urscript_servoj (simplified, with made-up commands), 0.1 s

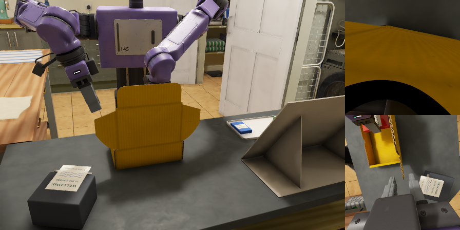R joints 108 28 69 59 -24 -98 -42, 635 -166 224, -2 31 -95, 99 12 2, 30. L joints 117 3 45 77 -29 -71 77, 544 24 101, 0 0 -100, 11 -99 0, 48. Torso joints 790. Base. Camera 1360 -107 521, -89 19 -42, 20 98 3
right: servoj([1.8895, 0.4950, 1.2122, 1.0261, -0.4161, -1.7032, -0.7256])
right: rq_move(174)
left: servoj([2.0397, 0.0596, 0.7846, 1.3463, -0.5010, -1.2397, 1.3463])
left: rq_move(125)
set_torso([0.790])
set_base([0.000, 0.000, 0.0000])

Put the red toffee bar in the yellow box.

left: servoj([2.0300, 0.0565, 0.7798, 1.3435, -0.5094, -1.2272, 1.3447])
left: rq_move(138)
set_base([0.000, 0.000, 0.0001])
